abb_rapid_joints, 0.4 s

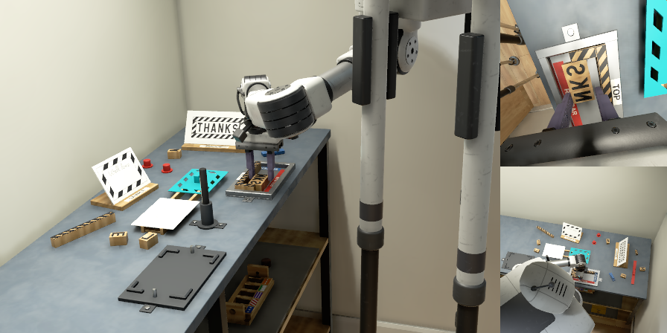R joints -111 84 106 137 106 84 23, 476 209 29, 0 0 -100, 77 64 0, 40. Torso joints 671. Base. Camera -885 1020 681, 81 -46 -37, -52 -85 -6
MoveAbsJ [-110.9,83.5,106.1,136.8,106.0,84.0,22.9], vmax, fine, tool0;
g_MoveTo 39.8;
Set_torso [670.6];
Set_base [0.0,0.0,0.0];

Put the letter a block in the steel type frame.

MoveAbsJ [-109.0,85.1,100.9,136.0,101.1,86.1,22.2], vmax, fine, tool0;
g_MoveTo 47.8;
Set_base [-0.2,0.0,0.0];
